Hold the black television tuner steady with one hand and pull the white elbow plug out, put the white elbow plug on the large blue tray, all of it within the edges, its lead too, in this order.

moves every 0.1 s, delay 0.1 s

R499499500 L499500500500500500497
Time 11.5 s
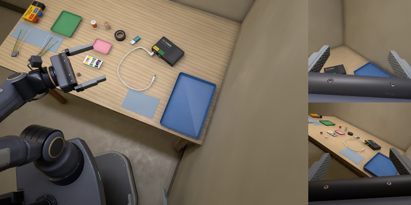C572 R494690236486507599591461516110e482614155 L457649334591507540540502408110e386602248

L502503504499499501500
L507509510498499502493
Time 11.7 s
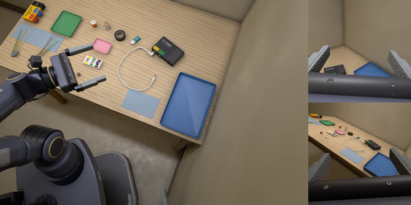C572 R494690235486507599591461516110e482614155 L458650334591508540540501409110e386602248

L514517518497498503500
L520523525496496505492
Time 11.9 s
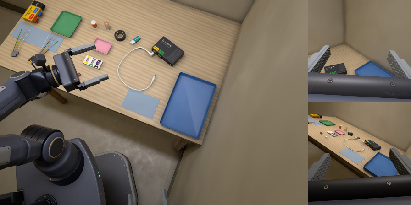C572 R494690235486507599591461516110e482614155 L460653337591510541541500409103e387599255

L524529531495495507500
L526531533495495507497
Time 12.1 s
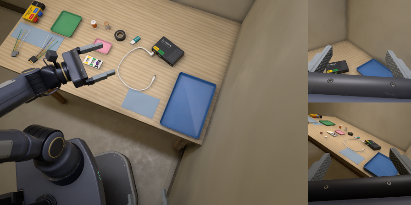C572 R494690236486507599591461516110e482614155 L466659344588516544545499410100e389597265

L527533535495495507500
L527533535495494508497
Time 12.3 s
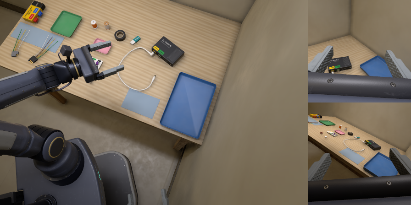C572 R494690236486507599591461516110e482614155 L472665351586522546547498412097e392596278

L527534536494494508500
L527533535494494508496
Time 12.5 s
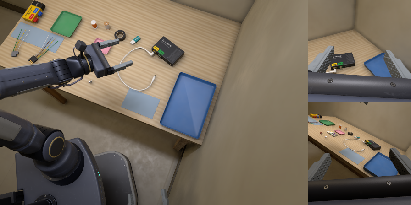C572 R494690236486507599591461516110e482614155 L477673358582529548551498414094e396597290

L527533535494495507500
L527533535495495508497
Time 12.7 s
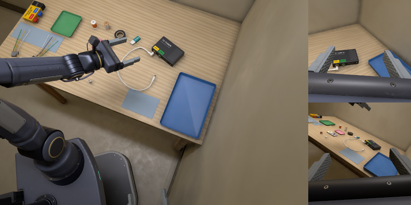C572 R494690236486507599591461516110e482614155 L483679366579535550554497416090e399600301

L527533535495494508500
L527533534494494508497
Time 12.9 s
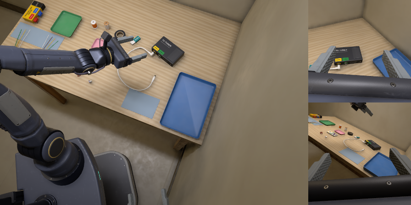C572 R494690236486507599591461516110e482614155 L491688375574543552559497419084e403604311

R499500499 L527533533494494507500
L527533534495495507496e542520527
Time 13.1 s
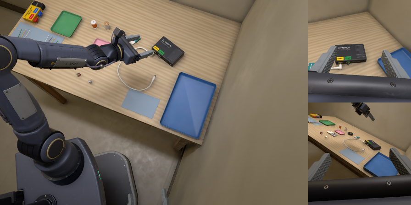C572 R494690236486507599591461516110e482614155 L495694380570548552561496421084e409608320

L527533534495495508500e550519519
L527532533495495508500e552521514
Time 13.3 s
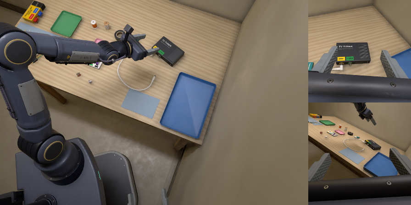C572 R494690236486507599591461516110e482614155 L501701387566554552564497423080e419612324

L525532534495494508500e551525512
L525533534495494507500e547529512
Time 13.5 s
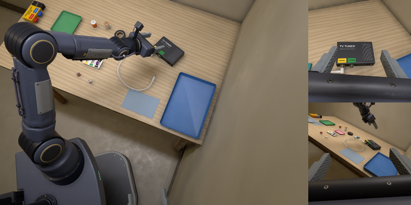C572 R494691236486507599591461516110e482614155 L507708394561560552567497426080e429617327

L525532533495494507500
L525533533495494508500
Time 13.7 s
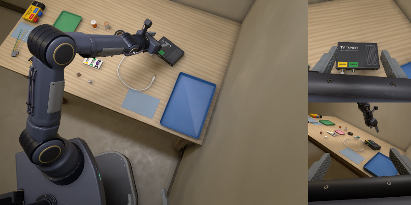C572 R494690236486507599591461516110e482614155 L512716401555565552570498428080e438624330

L524531530495495507500e524543522
L522529527497496505500e516545524
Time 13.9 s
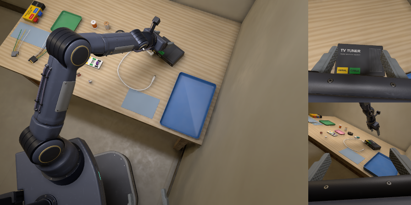C572 R494690236486507599591461516110e482614155 L518723407550570551572499431080e443633335

L514523523499497503500e509539521
L510516516
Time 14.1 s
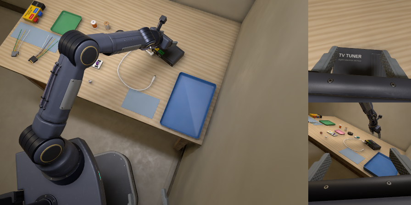C572 R494690236486507599591461516110e482614154 L522729412547572551574500432080e445642339

L505509510500499500500
hold
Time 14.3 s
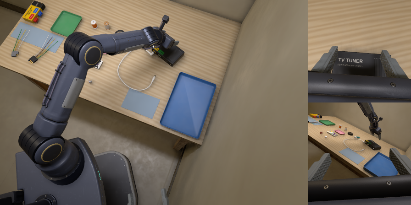C572 R494690236486507599591461516110e482614155 L523731414547572551574500433080e446646341

hold
hold
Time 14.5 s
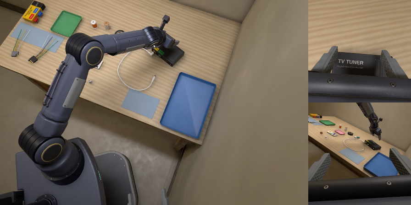C572 R494690236486507599591461516110e482614155 L523731414547572551574500433080e446646341

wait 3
L500497499
hold
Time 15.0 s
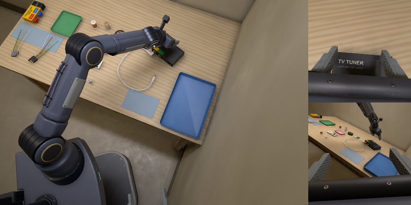C572 R494690236486507599591461516110e482614155 L523731414547572551574500433080e446646341

hold
hold
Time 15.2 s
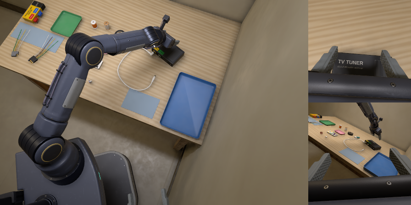C572 R494690236486507599591461516110e482614155 L523731414547572551574500433080e446646341

L502505500
L506511502
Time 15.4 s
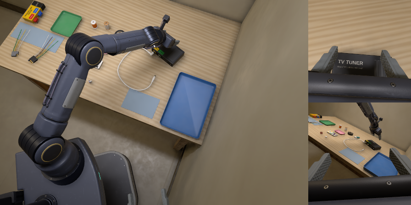C572 R494690236486507599591461516110e482614155 L524732415547572551574500433080e446646341

L510519505
L512522507
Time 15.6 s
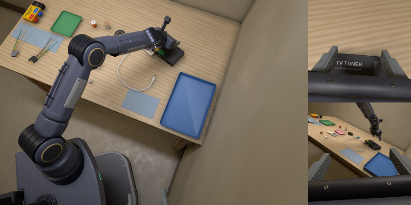C572 R494690236486507599591461516110e482614155 L526737416547572551574500433080e448651342

L512523508
L511521508
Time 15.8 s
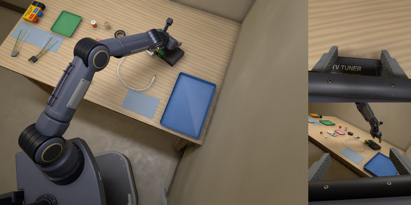C572 R494690236486507599591461516110e482614155 L529741417547572551574500433080e450658343

L508517507
L506513504
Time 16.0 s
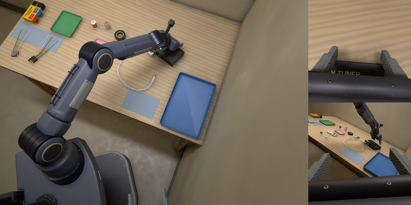C572 R494690236486507599591461516110e482614155 L530745419546572551574500433080e451664344

L503507501
L500504499
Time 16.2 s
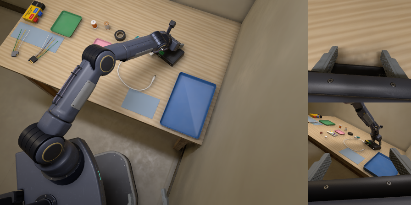C572 R494690236486507599591461516110e482614155 L531747420546572551574500433080e452667344

L496501496
L493500492
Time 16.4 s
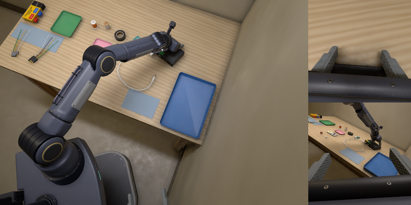C572 R494690236486507599591461516110e482614155 L531748419547572551574500433080e452666344

L490499487
L487500482
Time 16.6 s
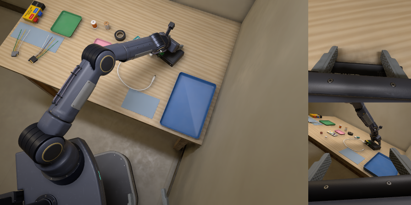C572 R494690236486507599591461516110e482614155 L529747417547572552574500433080e452663344

L483501476
L480502473
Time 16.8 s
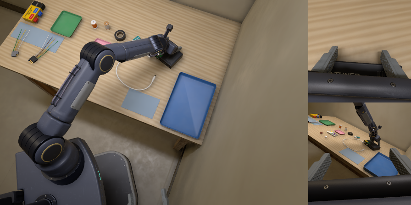C572 R494690236486507599591461516110e482614155 L527747414547571552574500433080e453657341

L478503471
L478504471499500501500
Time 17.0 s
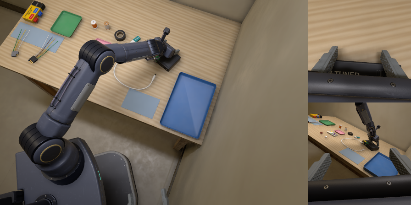C572 R494690236486507599591461516110e482614155 L523746408548571552574500432080e455651337

L477504471
L479504473
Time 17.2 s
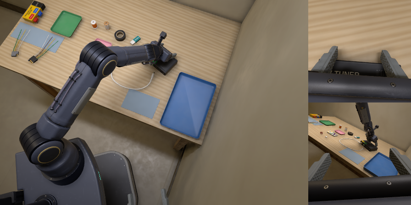C572 R494690236486507599591461516110e482614155 L519746403548571552573500432080e458646332

L478504472
L478504472
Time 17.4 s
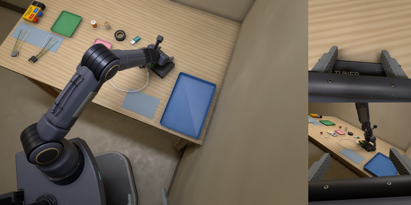C572 R494690236486507599591461516110e482614155 L515746398548571552573500432080e461642327

L478505472499499501500
L480505475
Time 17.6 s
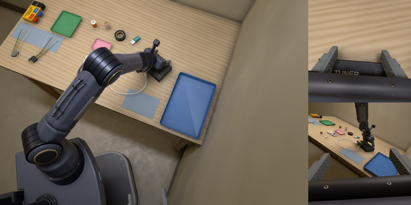C572 R494690236486507599591461516110e482614155 L511746392548570553574500432080e464640322

L482506477
L486506484
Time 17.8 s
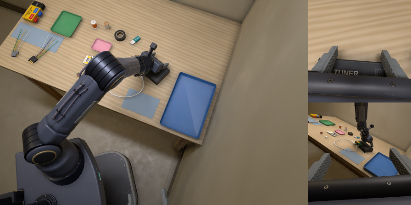C572 R494690236486507599591461516110e482614155 L508746389548570553574500432080e466638319

L491506489
hold
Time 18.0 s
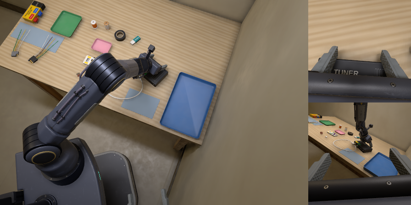C572 R494690236486507599591461516110e482614155 L507746388548570553574500432080e466638317

hold
hold
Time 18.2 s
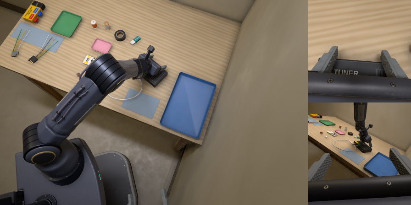C572 R494690236486507599591461516110e482614155 L507746387548570553574500432080e466638317

R496500508499501501489 L495499497498502501500
R494500518498502503477 L494492498498505501500
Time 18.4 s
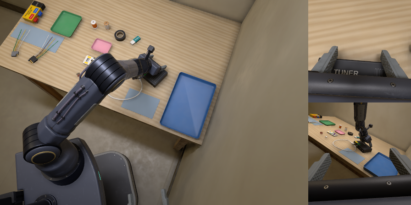C572 R494691237486507599591462516110e482614155 L507746387548571552573500432080e465637318

R491501529497504504500 L492487499499510501500
R490503537496505505468 L492485498500515501484
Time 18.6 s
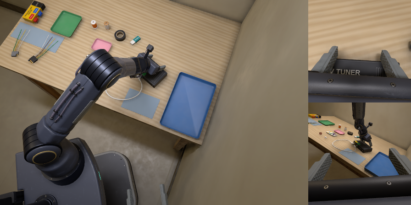C572 R492691243488509599592465514093e482614157 L505743387551572548568500427080e460634321

R489506544495506507500 L490487497500517500500
R490508549494506508486 L489488497500518500479
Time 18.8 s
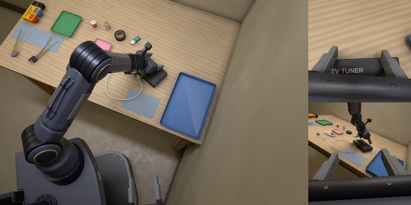C572 R490692252492512599595470511076e484614162 L504740386556572542559501419078e452631326

R492509549494506508500 L487490497499517500500
R494510549494507507489 L486490496500517500490
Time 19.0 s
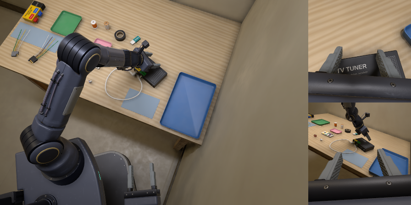C572 R488694262495516599597476509065e487615168 L501738386560572534549501413059e445629330

R496511550494507507500 L485492496500518500500
R497512551494507508489 L485493495500519500495
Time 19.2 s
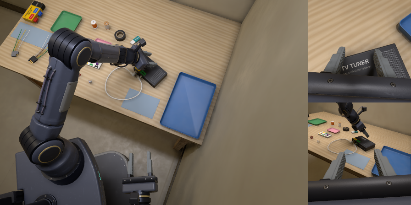C572 R488696273499520598598481505054e489617177 L498737385564572527537501407053e440628332

R498512549494507508500 L485495495499518500500
R498513550494507508489 L484495494500518500494
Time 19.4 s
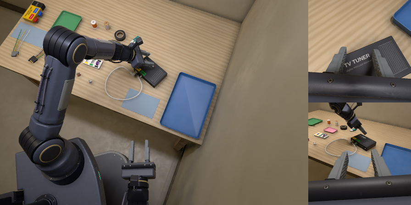C572 R487699283502524597599487501043e490618186 L495736384567572518525501403048e438628334

R499514549495507507500 L483495495500517500500
R500515549495507507489 L482496495500517501495
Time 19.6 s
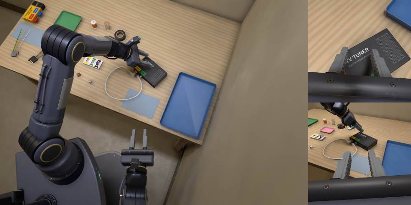C572 R487702294505528596600492497031e490620195 L492735384569572510513501401042e437629335

R501515550494507508500 L483496494500518501500
R501515549494507508489 L482497494500518500495
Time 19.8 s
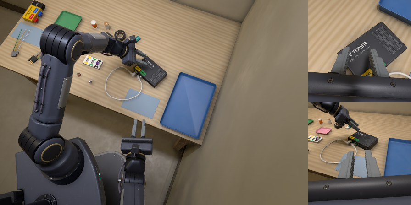C572 R487705304507532594600498493020e488622204 L488734383569573501500501400037e436629336

R502516548494507508500 L482498494500518500500
R502517549494507507492e478512547 L482498495500518500494
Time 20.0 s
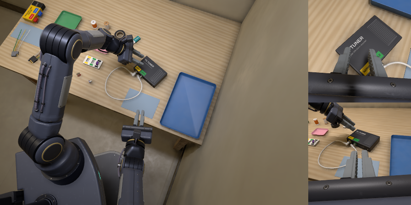C572 R487709315510537593599503488008e486625213 L484734382568573492488501401032e434631337

R503518548494507507500e469511550 L483499495500518500500
R502518549494507507500e465513550 L481499495500518500495
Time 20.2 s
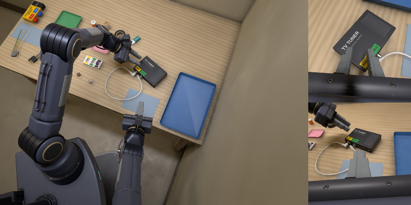C572 R488713325512541590598508484000e480627222 L481734381567573483475501403026e434633339

R504518548495507508500e467519546 L480500495500518500500
R505519547495507508500e470524542 L481500494500517500500
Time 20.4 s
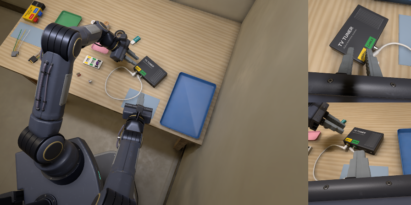C572 R488717335513545588597513479000e474631232 L477734380564573475463501407021e433635341

R505520546494507507500e476531538 L482501494500517501500
R504521547494507507500e483537534 L482502495500518500500
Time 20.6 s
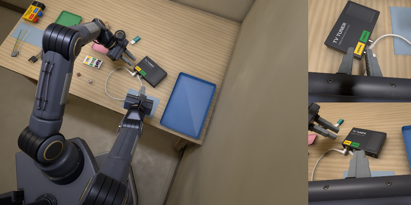C572 R489721345515550585595517474000e469637240 L473734379560573467452501412021e433636342

R504523546495507507500e494546529 L483505495500517500500
R504524544495506507500e504555524 L485506495500515500500
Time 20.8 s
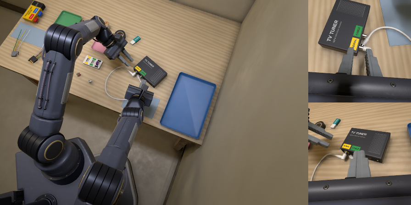C572 R490726355516554583593521469000e467645246 L470736379556573460441501419021e432639344

R505524538496505506500e510560517 L490507495500511500500
R507522531497504504500e510562512 L494507496500507500500
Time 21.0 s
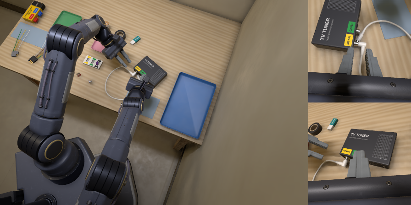C572 R490733365516559580590524464000e469657249 L467738378551573455434501425021e433642345

R507518521499503501500e504552509 L497505497
R505514512 L499501498500501500500
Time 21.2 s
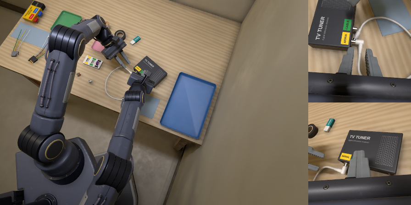C572 R491736368516560579589525463000e470668251 L467739377551573454432500426021e433643346

R503508505
hold
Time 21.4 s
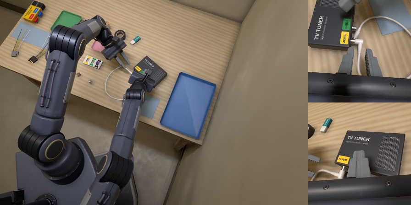C572 R492738370517559579589524463000e470673252 L467739377551573454432500426021e433643346

hold
hold
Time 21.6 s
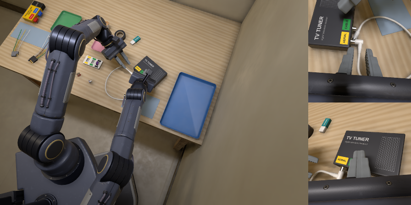C572 R492738370517559579589524463000e470673252 L467739377551573454432500426021e433643346

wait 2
R499498498
R498497497
hold
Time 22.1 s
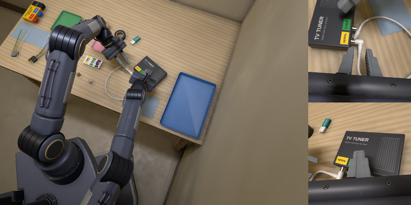C572 R492738370517559579589524463000e470672252 L467739377551573454432500426021e433643346

hold
hold
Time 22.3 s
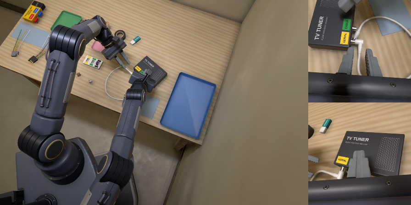C572 R492737370517559579589524463000e470672252 L467739377551573454432500426021e433643346

R499505498 L501504498
R498510498 L502508496500501500500
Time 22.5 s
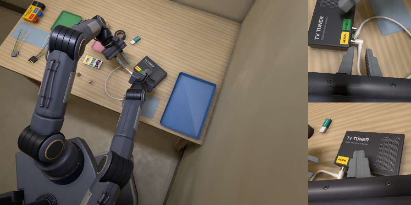C572 R492738370517559579589524463000e470672252 L467739377551573454432500426021e433643346

R498512497500500501500 L503512495
R499510498 L504513494500501501500
